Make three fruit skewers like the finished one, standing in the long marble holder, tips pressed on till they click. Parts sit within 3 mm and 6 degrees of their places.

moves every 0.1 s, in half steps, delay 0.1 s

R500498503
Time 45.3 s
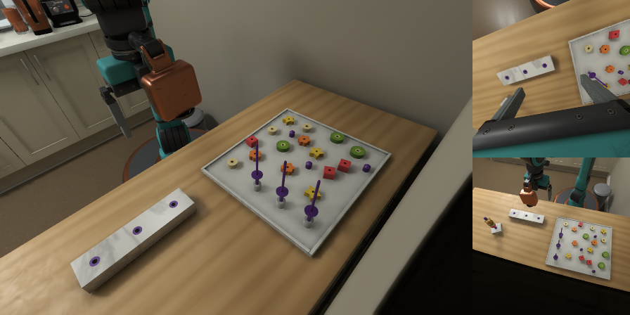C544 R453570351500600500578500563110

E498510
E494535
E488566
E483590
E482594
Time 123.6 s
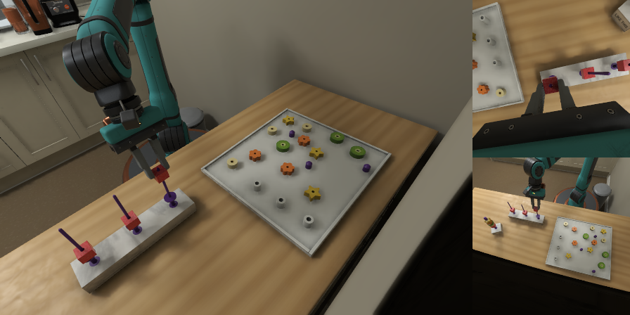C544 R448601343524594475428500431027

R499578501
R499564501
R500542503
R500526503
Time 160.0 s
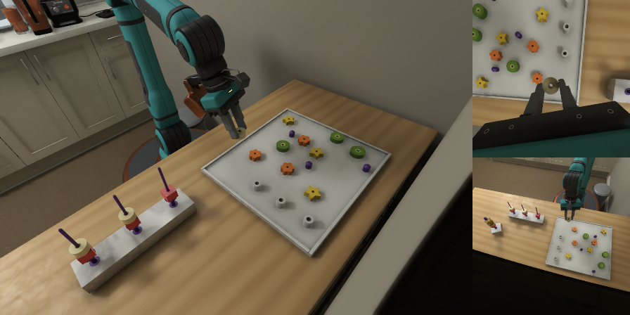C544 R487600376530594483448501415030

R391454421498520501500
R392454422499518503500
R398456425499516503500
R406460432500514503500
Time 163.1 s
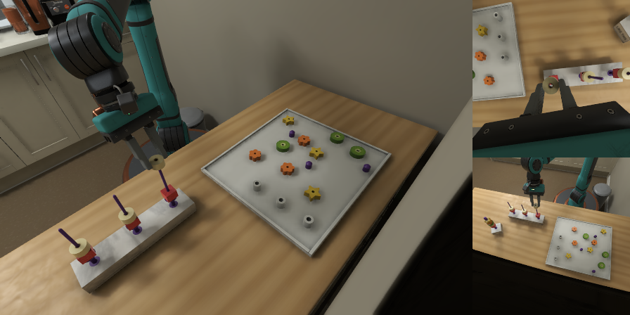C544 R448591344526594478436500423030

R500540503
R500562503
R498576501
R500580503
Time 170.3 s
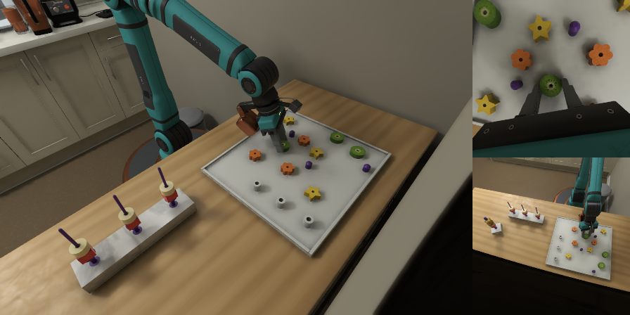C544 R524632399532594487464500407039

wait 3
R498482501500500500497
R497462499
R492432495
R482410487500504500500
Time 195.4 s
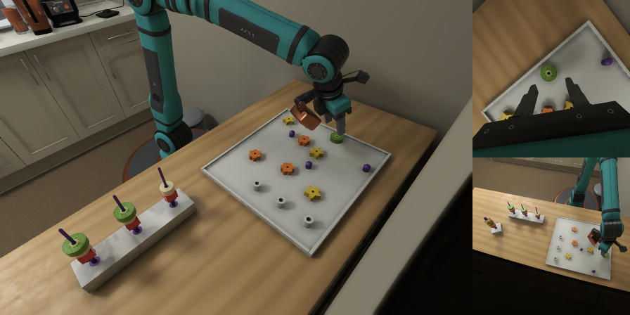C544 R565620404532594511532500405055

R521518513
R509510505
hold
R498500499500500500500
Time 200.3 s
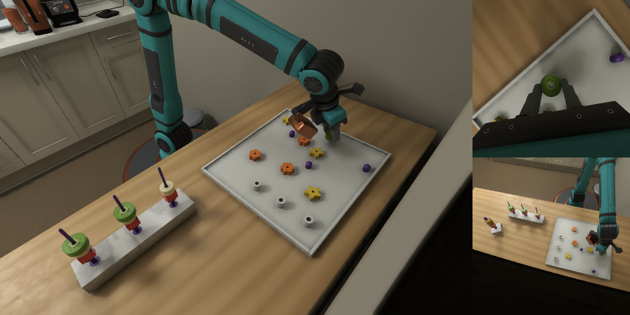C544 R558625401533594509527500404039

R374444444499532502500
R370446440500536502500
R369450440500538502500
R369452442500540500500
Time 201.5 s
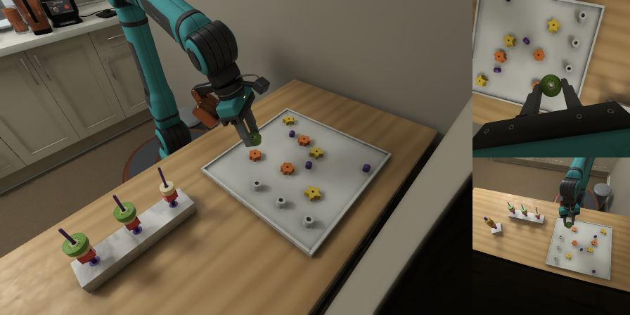C544 R494601371532594487462500408039

R369452440498538501500
R369454441498536501500
R375454443498532501500
R383458448499528503500
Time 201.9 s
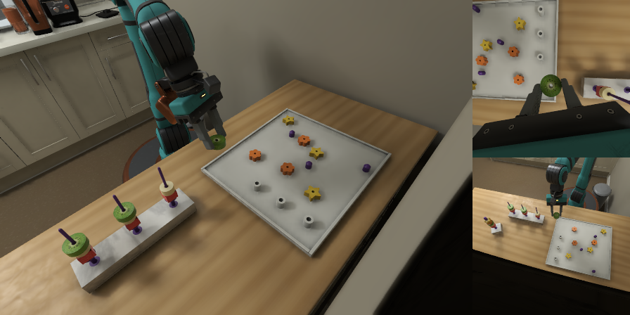C544 R473594362529594481444500417039

R402466456499520503500
R421472464498514501500
R446482476
R465486485
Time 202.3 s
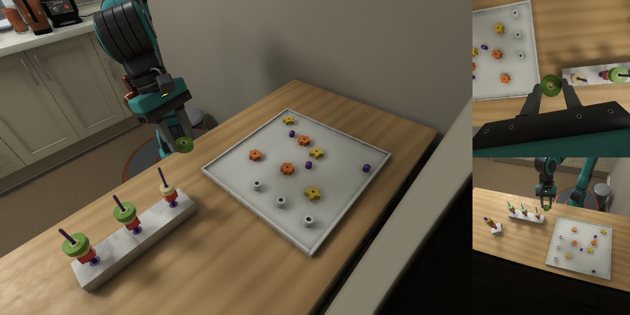C544 R459589355527594478436500423039

hold
hold
hold
hold
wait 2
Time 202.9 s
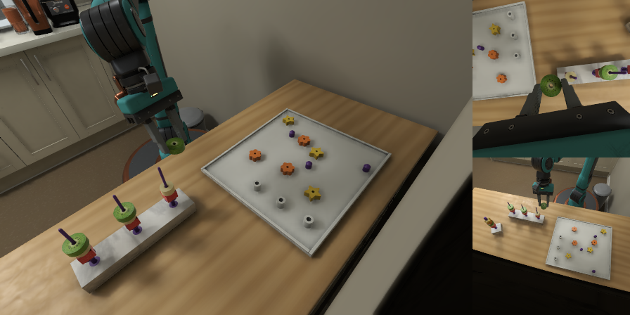C544 R457588354526594478436500423039

hold
R500498503
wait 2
R488498489
R475498474
R460500455
R453502448
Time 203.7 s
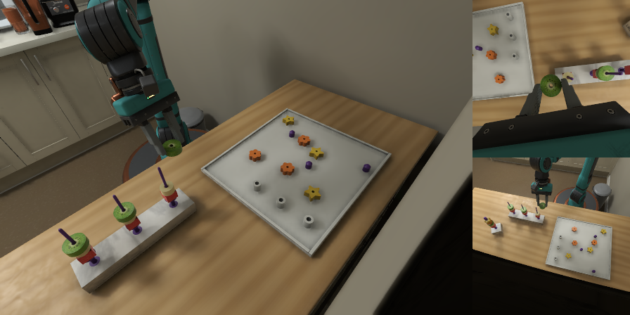C544 R454588350526594478436500423039

R460508455
R473514471
R486518486
R493522495
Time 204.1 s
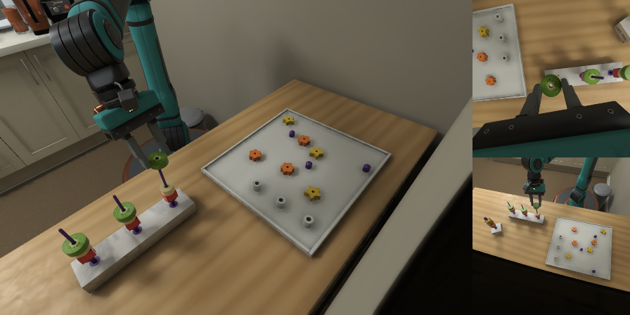C544 R449590344526594478436500423039

R499526498
R501534502
R500548503
R500562503
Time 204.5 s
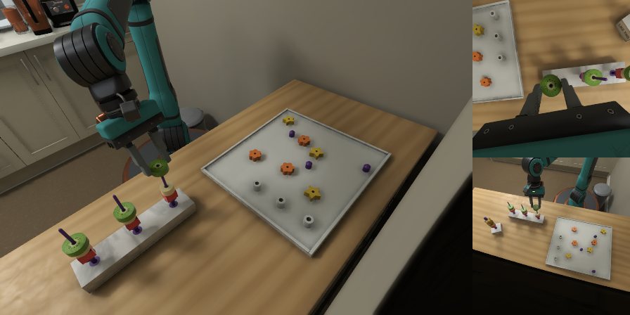C544 R448596344526594478436500423039

R500564503
R500556503
R500538503
R500524503
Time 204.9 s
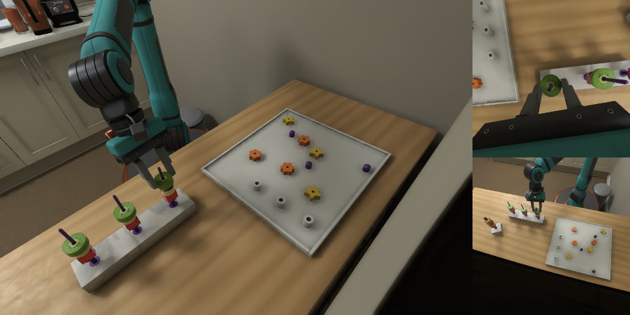C544 R448606344526594478436500423039

hold
R500504503
hold
hold
R500498503500500500514
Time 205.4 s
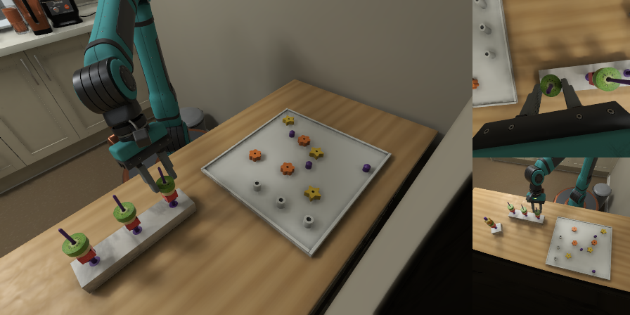C544 R448608344526594478436500423039

hold
hold
hold
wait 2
R498480501
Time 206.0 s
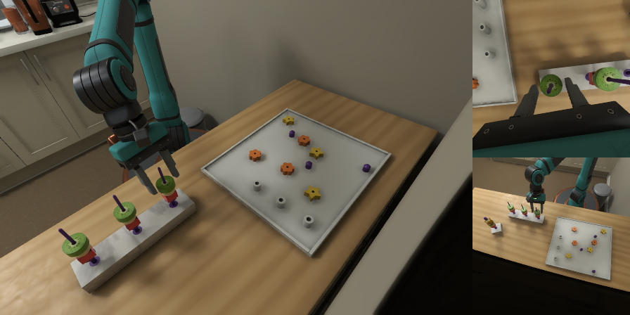C544 R448608344526594478436500423053

R497462503
R495432507500498500500
R497412513500496500500
R509404524500492500500
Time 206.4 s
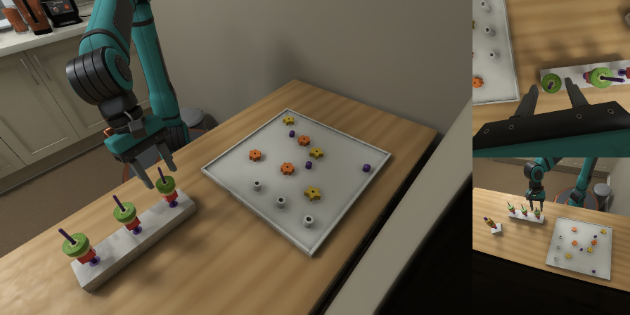C544 R448601344526594478436500423053

R524414535500488500500
R547446552500484500500
R566482562500480500500
R585520574500476500500
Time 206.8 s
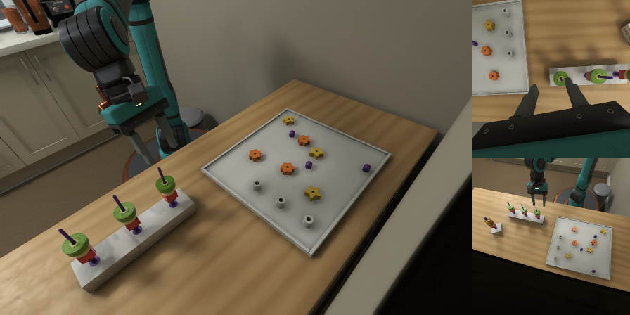C544 R454589351528594480443500418053

R595546580500472500500
R599558583502468499500
R601564584502466499500
R602566584502466499500
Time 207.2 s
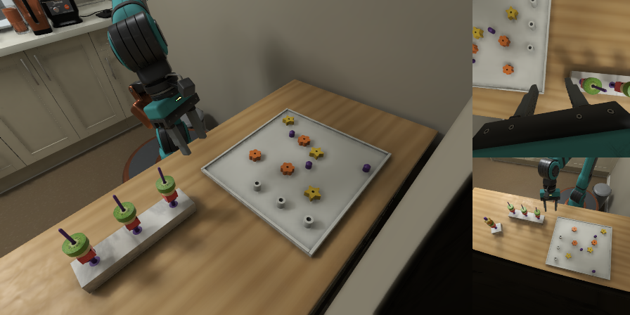C544 R470597364530594485457500410053

R601568583499466498500
R602570584499466498500
R599570581501468497500
R595570578502472499500
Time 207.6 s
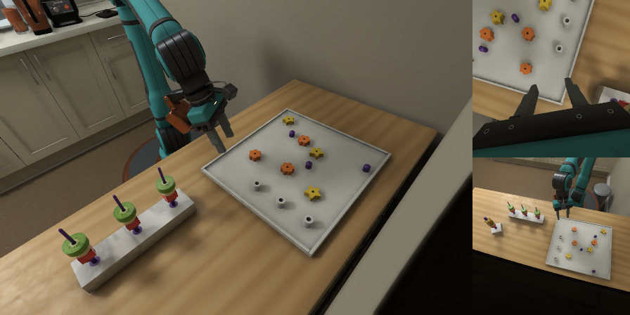C544 R487609378533594491475499403053

R584568569502478500500
R567560557500484500500
R551550544500490498500
R531536528500494498500
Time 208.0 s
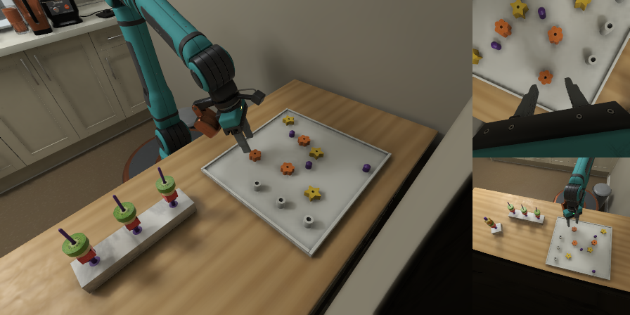C544 R500619388533594495486499401053

R516524516
R507514507
hold
hold
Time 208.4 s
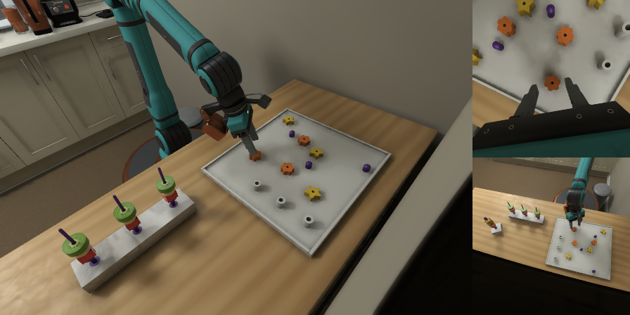C544 R502623390534594495487500401053

hold
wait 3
R498512500
R498526502500502500500
R498540502
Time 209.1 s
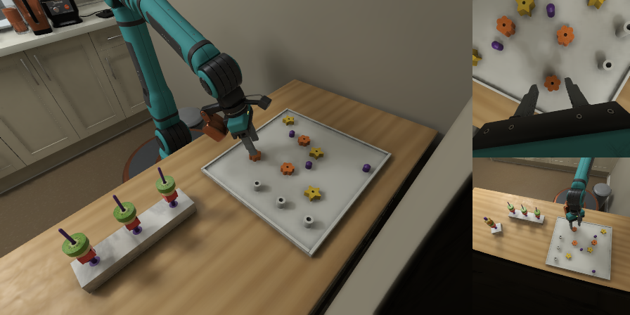C544 R502625389534594495487500401053

R498544502
R498538502
R498526500
hold
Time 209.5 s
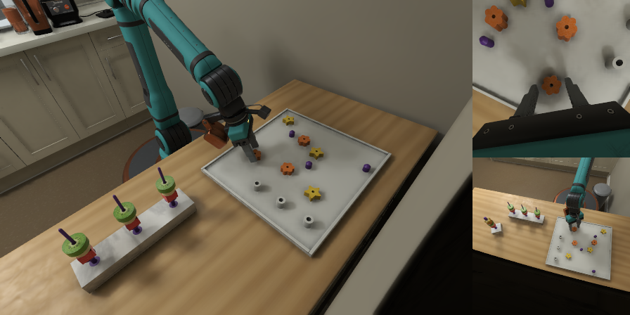C544 R502631390534594495486500401053

hold
hold
R498500502500500500497
hold
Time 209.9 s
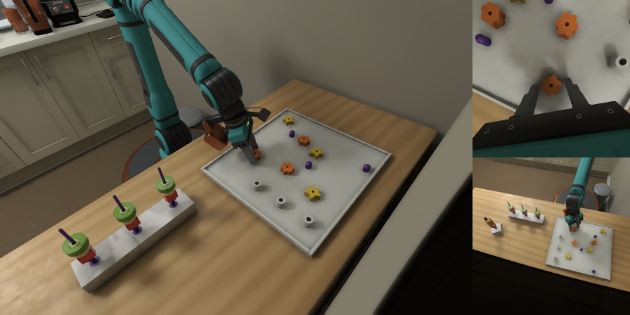C544 R502632390534594495486500401050

R500498502500500500497
hold
R500498500500500500497
R498498500
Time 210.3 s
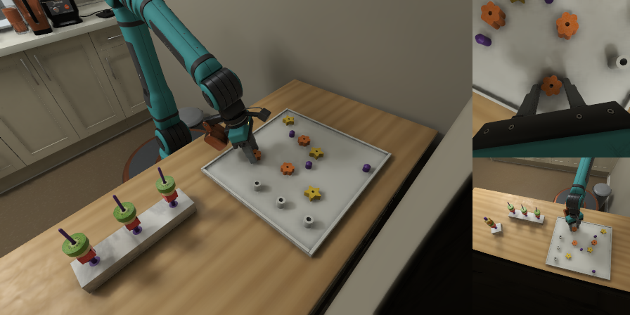C544 R502632390534594495486500401044

R498498500500500500497
hold
R498498502500500500497
hold
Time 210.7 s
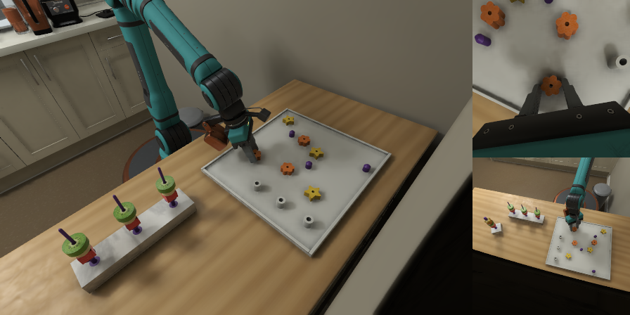C544 R502632390534594495486500401039

R498498502500500500497
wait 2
R500498500
R500498500500500500497
hold
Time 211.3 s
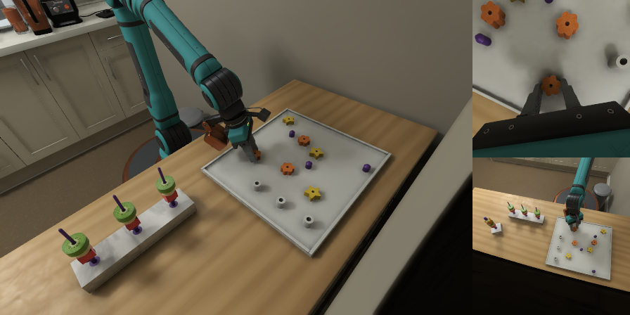C544 R502632390534594495486500401037

hold
R498482502
R498464502
R496436501500504500500
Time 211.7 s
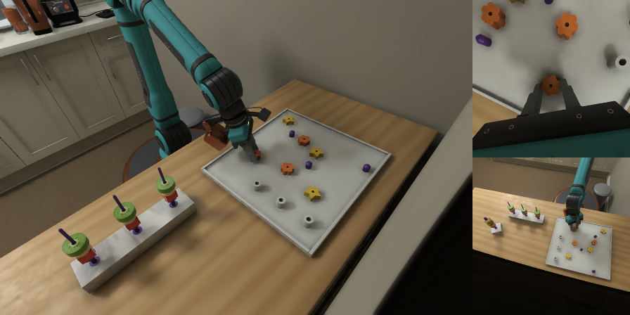C544 R502630390534594495486500401036

R494414497500508500500
R486390488500512498500
R477376481500516498500
R462374468500518500500
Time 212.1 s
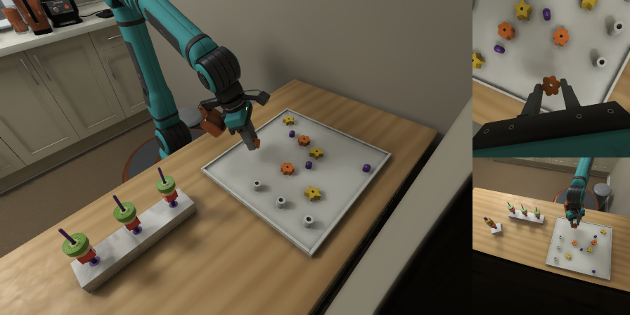C544 R500614388534594493480500402036

R448380455500520500500
R433394441500522500500
R420412430500522500500
R408432421498524501500
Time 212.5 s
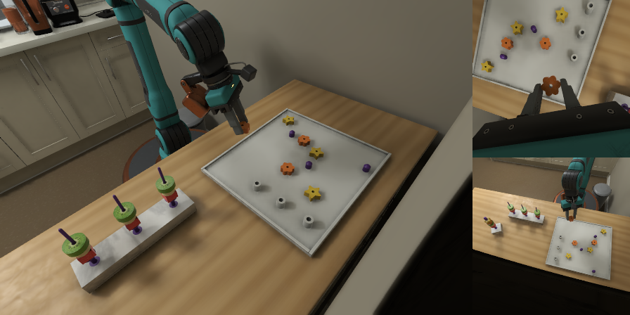C544 R490596379533594490469501405036

R400450413498524501500
R397468410498524501500
R393480408500526500500
R392488406500526500500
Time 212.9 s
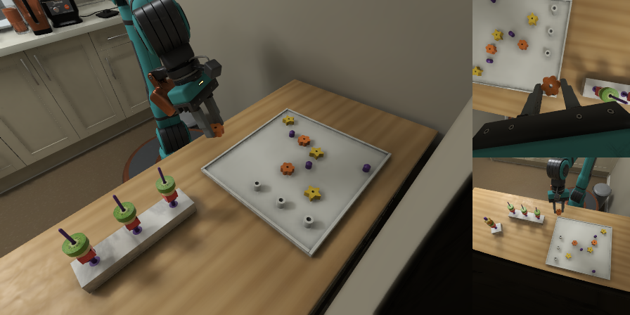C544 R474589364531594485456500410036

R392492406499526503500
R392492406499526503500
R392492406498524501500
R392494405498524501500
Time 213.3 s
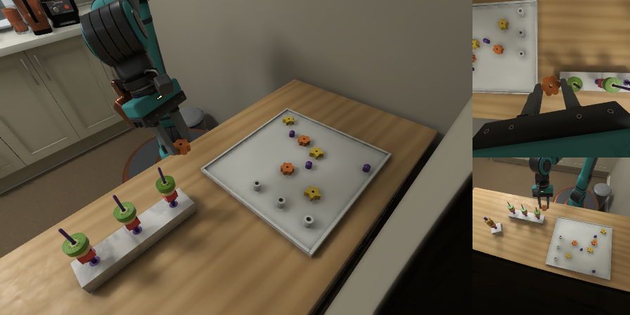C544 R456588349529594481443501418036

R392492407498522501500
R393494405498522501500
R393494406498520501500
R400496411498518501500
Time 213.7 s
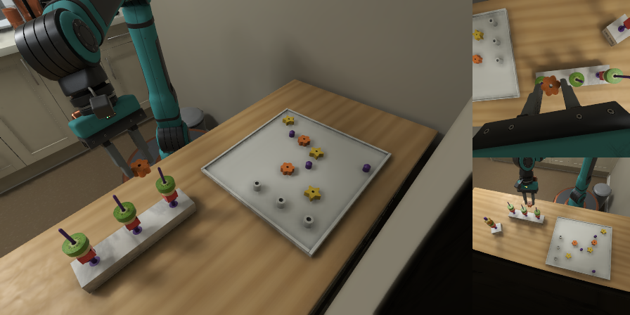C544 R438587333526594478434500425036

R409498421499516501500
R425500436
R441504451500508500500
R462504467
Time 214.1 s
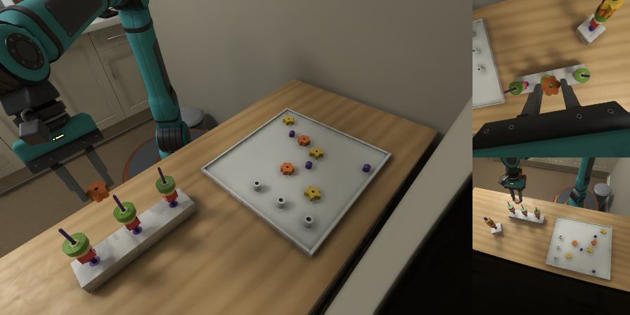C544 R425587321524594476429500430036

R477504480
R489502492499500501500
hold
hold
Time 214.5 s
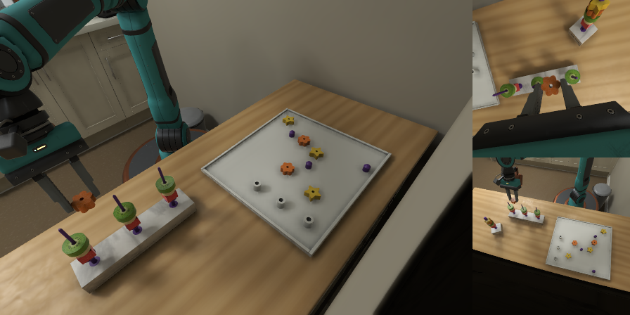C544 R422588318524594476428500431036

hold
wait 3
R487498490
R473498476
R456500460
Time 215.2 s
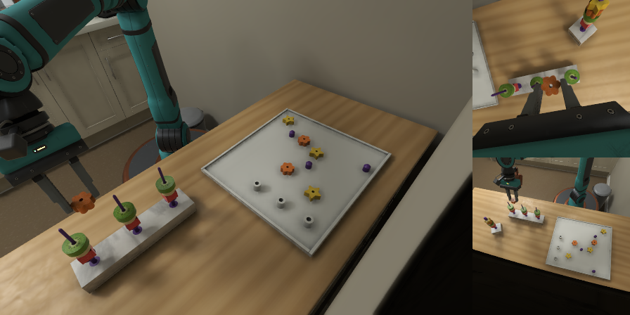C544 R421588317524594475428500430036

R448502453
R457506461
R471514475
R486518489
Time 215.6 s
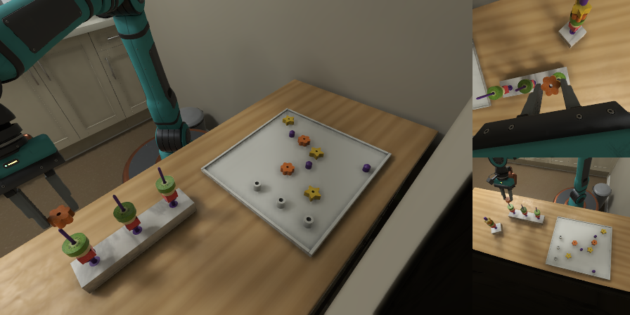C544 R413589310524594476428500430036

R496522499
R499532501
R500542503
R500554503
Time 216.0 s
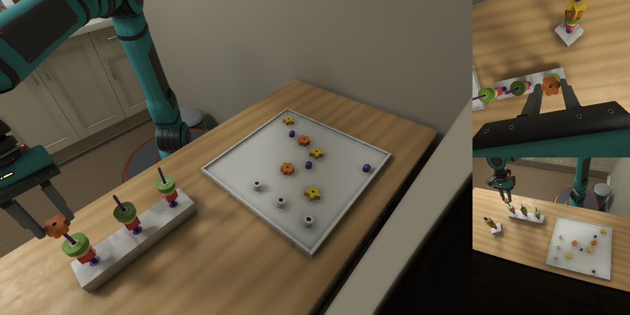C544 R412594309524594475428500430036

R500556503
R500546503
R500532503
hold
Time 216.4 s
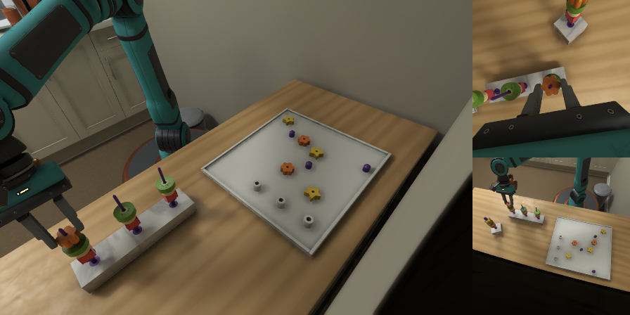C544 R412603309524594475428500430036

hold
hold
hold
R501498501500500500514
hold
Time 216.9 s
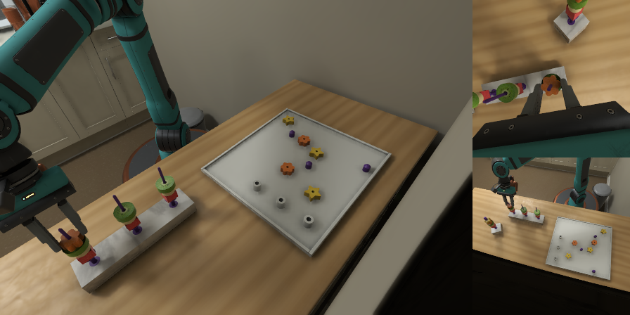C544 R412604309524594475428500430036

hold
R500496503
hold
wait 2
R499482504
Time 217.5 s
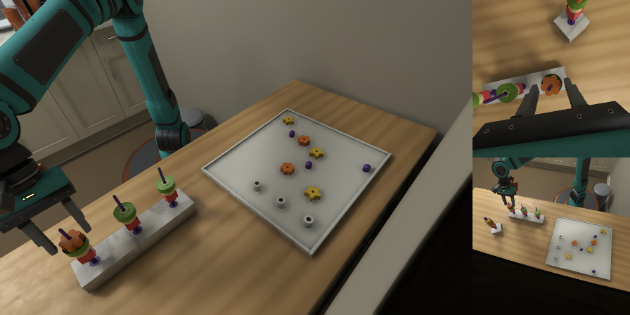C544 R412604309524594476428500430050

R500464506
R502436510
R506418514500498500500
R523410525500494500500
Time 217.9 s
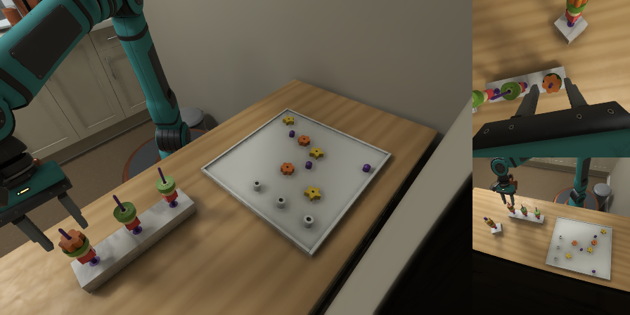C544 R412600309524594476428500430050

R543418536500490500500
R571442551500488500500
R594472562500486500497
R610498567500484500497
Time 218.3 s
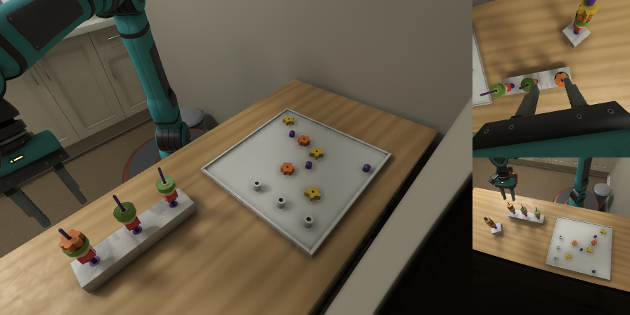C544 R420586315525594477432500427049

R617516569500482500500
R618524569500480500500
R620528570499480498500
R619528572499478498500
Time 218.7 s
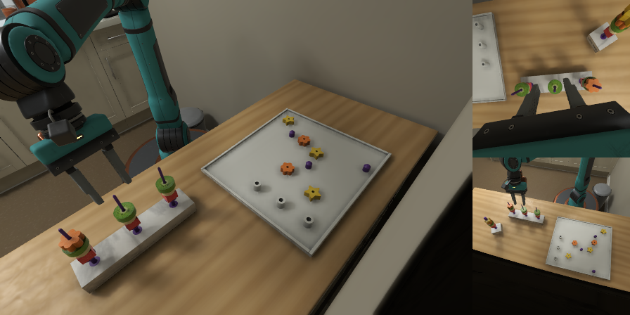C544 R439589326527594479440500420047

R619528571500478497500
R619528571502478499500
R621530570502478499500
R621528570500476500500
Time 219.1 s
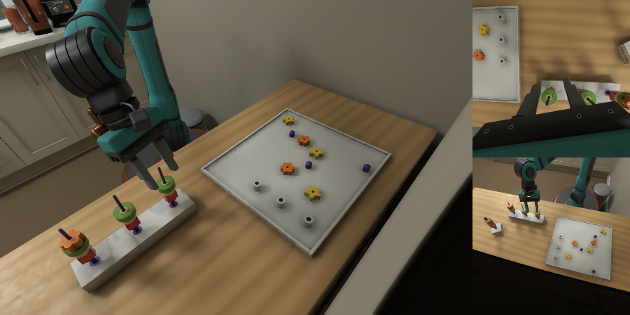C544 R459594337529594483450500413047

R620528571499476498500
R620528571499476498500
R620530572501476497500
R622528569502478499500
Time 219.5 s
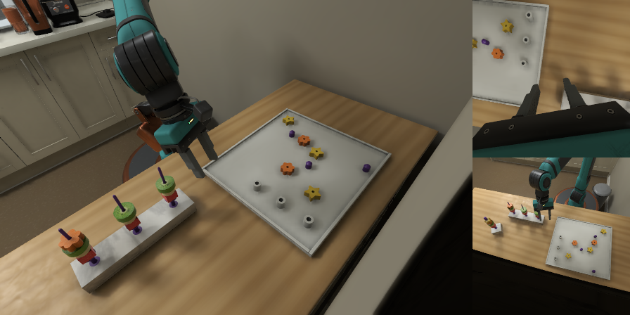C544 R479599349531594487462499408047

R621530568502478499500
R620532568500480500500
R619536569499480498500
R618542568499480498500
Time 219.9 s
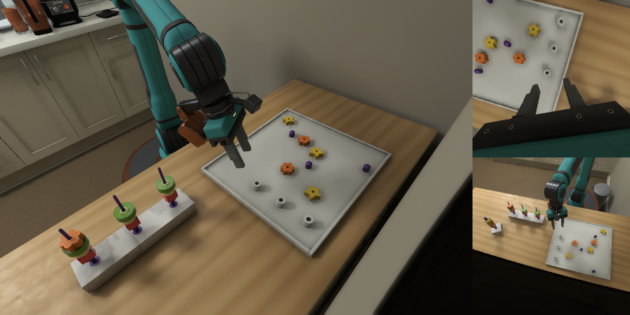C544 R499604360532594491473500404047

R612548566501482498500
R602556558501484498500
R586562550502488498500
R562562537500490498500
